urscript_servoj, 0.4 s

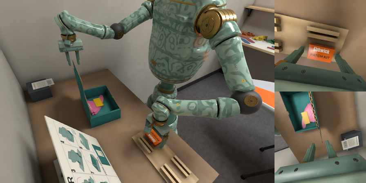R joints 60 -6 -14 55 67 -142 -23, 588 -120 1025, 1 4 -100, 100 10 1, 34. L joints 1 55 -33 111 69 -89 74, 295 340 810, 2 0 -100, 19 -98 1, 104. Torso joints 423. Base. Camera 585 665 1422, -36 -69 -62, -91 40 8
servoj([1.0475, -0.1034, -0.2491, 0.9646, 1.1711, -2.4794, -0.4038]) # right
rq_move(176) # right
servoj([0.0227, 0.9578, -0.5738, 1.9287, 1.2071, -1.5574, 1.2952]) # left
rq_move(14) # left
set_torso([0.423])
set_base([0.000, 0.000, 0.0000])

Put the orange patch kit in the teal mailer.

servoj([0.0239, 0.9449, -0.5783, 1.9069, 1.1926, -1.5441, 1.2794]) # left
set_base([0.000, 0.000, 0.0005])
